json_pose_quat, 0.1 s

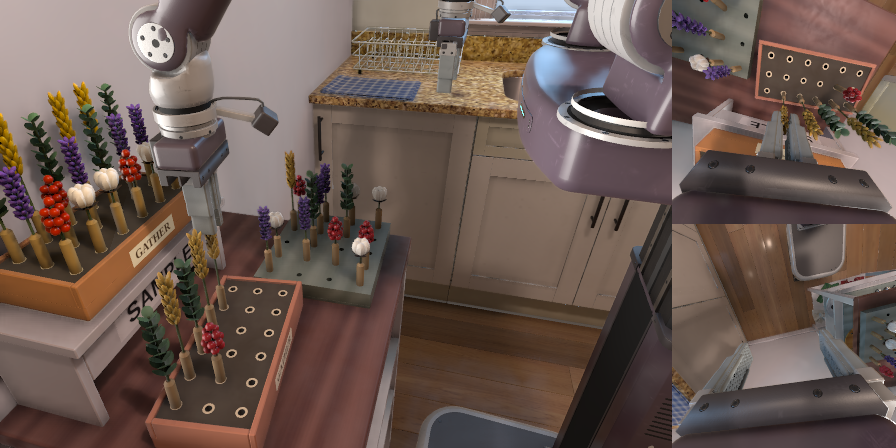R 285 -300 248, 0 0 -100, 0 100 0, 94. L 514 274 199, -1 0 -100, -19 98 0, 11. Base. Camera 196 694 511, 27 -80 -54, -95 -32 -1
{"right": {"position": [0.285, -0.300, 0.248], "rotation": [0.001, 0.000, -1.000, 0.000], "gripper": 0.094}, "left": {"position": [0.514, 0.274, 0.199], "rotation": [0.004, 0.094, -0.996, -0.001], "gripper": 0.011}, "base": [0.000, 0.000, 0.000]}

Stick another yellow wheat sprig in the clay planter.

{"right": {"rotation": [0.000, 0.000, -1.000, 0.000]}, "left": {"position": [0.514, 0.273, 0.199], "gripper": 0.028}}
